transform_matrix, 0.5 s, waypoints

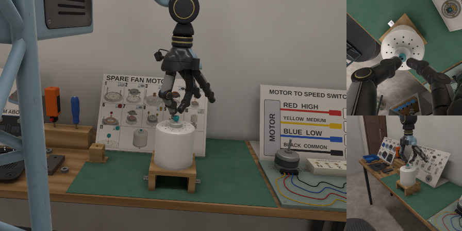R 568 -234 1029, 0 0 -100, 76 -65 0, 8, tips 0 -17 176, 30 124 157, 0 14 178, -30 124 157. Base. Camera -286 -278 1285, 95 6 -32, 9 -99 6
matrix: 0.651 0.759 -0.002 0.568 0.759 -0.651 -0.001 -0.234 -0.002 0.000 -1.000 1.029; gripper: 0.008; thumb: 0.000 -0.017 0.176; index: 0.030 0.124 0.157; middle: 0.000 0.014 0.178; ring: -0.030 0.124 0.157
base: 0.000 0.000 0.000

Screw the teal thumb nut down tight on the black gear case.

matrix: 0.971 0.238 -0.003 0.568 0.238 -0.971 0.002 -0.235 -0.003 -0.002 -1.000 1.029; gripper: 0.009
